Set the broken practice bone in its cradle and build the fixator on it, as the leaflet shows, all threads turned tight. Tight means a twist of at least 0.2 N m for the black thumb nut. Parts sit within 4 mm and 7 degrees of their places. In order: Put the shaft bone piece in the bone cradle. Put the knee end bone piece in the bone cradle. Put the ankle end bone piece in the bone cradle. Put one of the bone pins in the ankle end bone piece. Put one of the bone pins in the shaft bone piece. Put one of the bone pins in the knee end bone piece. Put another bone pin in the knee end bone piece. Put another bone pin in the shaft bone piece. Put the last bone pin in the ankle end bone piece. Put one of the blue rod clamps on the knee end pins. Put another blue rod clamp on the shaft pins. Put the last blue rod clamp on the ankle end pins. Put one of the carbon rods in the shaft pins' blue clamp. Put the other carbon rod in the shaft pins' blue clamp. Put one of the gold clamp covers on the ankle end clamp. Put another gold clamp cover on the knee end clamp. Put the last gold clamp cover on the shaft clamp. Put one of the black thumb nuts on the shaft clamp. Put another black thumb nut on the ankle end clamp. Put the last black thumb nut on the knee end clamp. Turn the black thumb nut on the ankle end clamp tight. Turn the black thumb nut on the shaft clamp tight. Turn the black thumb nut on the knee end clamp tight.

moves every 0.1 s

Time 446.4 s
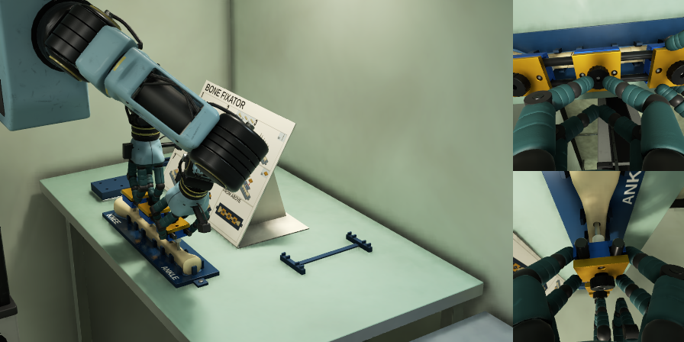C522 R460683618466581548415495448048t519469631i519533631m481529631r481472630e492608523 L442675637494600497541500409009t519512629i519487629m481495627r481506628e404601700

L497510506499543502500t500482492i500528485m500519488r500481488
L498511507499550502500i500529485m500520488r500480488
L499511508500553502500t500481491i500530484m500521487r500479487e513489499
L500511508500554502500i500531483m500521486r500478486e514488498
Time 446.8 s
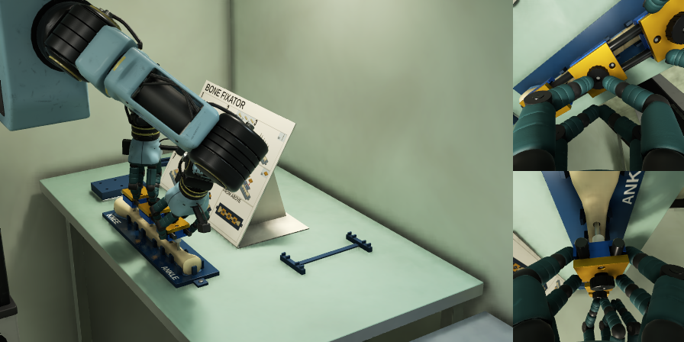C522 R460683618466581548415495448048t519469631i519533631m481529631r481472630e492608523 L442675640494600501486500401008t519512629i519487629m481496627r481506628e406597700

L501512508500554502500t499480490i500532482m500522485r500477485
L502512507500553503500t499479489i500533480m500523484r500476484
L503513507500553503500
L504513506501553503500
